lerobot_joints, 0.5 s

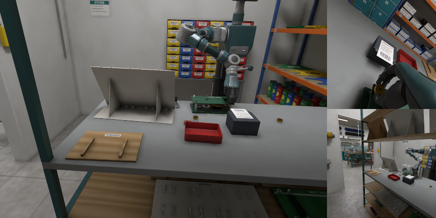R joints 95 48 -121 116 -141 66 -78, 528 -157 84, 1 1 -100, 97 -24 1, 18, tips 15 30 124, 24 62 124, 6 64 124, -10 40 61, -21 40 55. Torso joints 758. Base. Camera 1533 -608 455, -92 6 -39, 5 100 2
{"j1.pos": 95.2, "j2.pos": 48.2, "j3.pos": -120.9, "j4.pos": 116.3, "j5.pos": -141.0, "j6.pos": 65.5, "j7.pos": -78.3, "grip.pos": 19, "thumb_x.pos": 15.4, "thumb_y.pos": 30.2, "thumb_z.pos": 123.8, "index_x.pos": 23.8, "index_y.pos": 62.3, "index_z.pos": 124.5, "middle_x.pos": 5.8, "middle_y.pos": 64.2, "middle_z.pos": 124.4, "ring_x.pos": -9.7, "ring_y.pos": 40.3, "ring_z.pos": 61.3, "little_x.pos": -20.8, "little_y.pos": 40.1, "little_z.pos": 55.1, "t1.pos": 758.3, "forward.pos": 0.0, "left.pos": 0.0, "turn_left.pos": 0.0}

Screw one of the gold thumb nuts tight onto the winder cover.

{"j1.pos": 86.8, "j2.pos": 31.8, "j3.pos": -108.7, "j4.pos": 98.1, "j5.pos": -116.1, "j6.pos": 101.6, "j7.pos": -31.3, "grip.pos": 5, "thumb_x.pos": 16.1, "thumb_y.pos": 40.0, "thumb_z.pos": 121.2, "index_x.pos": 23.4, "index_y.pos": 59.3, "index_z.pos": 123.8, "middle_x.pos": 6.1, "middle_y.pos": 60.3, "middle_z.pos": 123.7, "ring_x.pos": -9.6, "ring_y.pos": 41.3, "ring_z.pos": 56.8, "little_x.pos": -20.8, "little_y.pos": 40.4, "little_z.pos": 52.0, "t1.pos": 762.6, "forward.pos": 0.0, "left.pos": 0.0, "turn_left.pos": 0.0}
